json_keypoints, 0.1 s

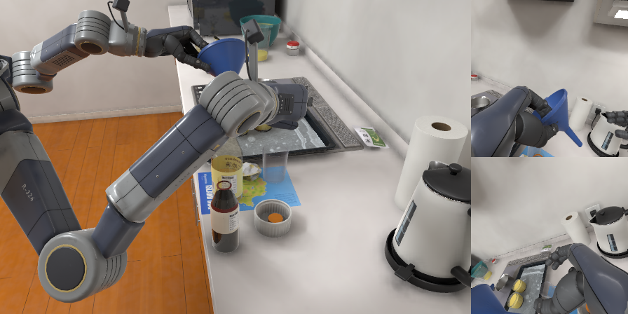R 464 -525 363, 64 67 -37, 67 -73 -15, 60, tips 15 9 125, 24 84 125, 7 84 125, -10 40 66, -22 39 60. L 490 -347 376, 15 -82 -55, -95 3 -30, 0, tips 16 -39 124, 23 -52 125, 9 -51 125, -10 -43 56, -22 -42 51. Camera -144 -864 678, 68 48 -55, 57 -82 -1
{"right": {"points": [386.2, -605.2, 407.6, 436.8, -496.0, 368.9, 490.3, -554.2, 357.0], "thumb": [15.1, 9.2, 124.6], "index": [23.7, 84.2, 125.1], "middle": [6.6, 84.1, 124.9], "ring": [-9.8, 40.5, 65.9], "little": [-21.6, 39.1, 59.6]}, "left": {"points": [472.3, -248.2, 441.9, 480.4, -346.5, 372.9, 499.5, -347.1, 378.8], "thumb": [15.7, -38.9, 123.7], "index": [23.2, -51.5, 125.1], "middle": [8.6, -50.8, 124.6], "ring": [-10.4, -42.9, 55.7], "little": [-21.9, -41.6, 51.2]}}

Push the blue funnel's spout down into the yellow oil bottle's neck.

{"right": {"points": [393.5, -595.8, 421.6, 441.2, -498.1, 356.8, 493.2, -559.1, 352.8], "thumb": [15.2, 8.9, 124.6], "index": [23.7, 84.4, 125.1], "middle": [6.5, 84.3, 125.0], "ring": [-9.8, 40.5, 66.0], "little": [-21.5, 39.1, 59.3]}, "left": {"points": [468.0, -253.4, 445.4, 482.5, -341.1, 364.1, 500.6, -343.7, 372.7], "thumb": [15.0, -62.2, 113.5], "index": [20.7, -41.4, 120.7], "middle": [4.5, -38.1, 117.4], "ring": [-10.5, -43.2, 55.2], "little": [-21.2, -40.7, 52.2]}}
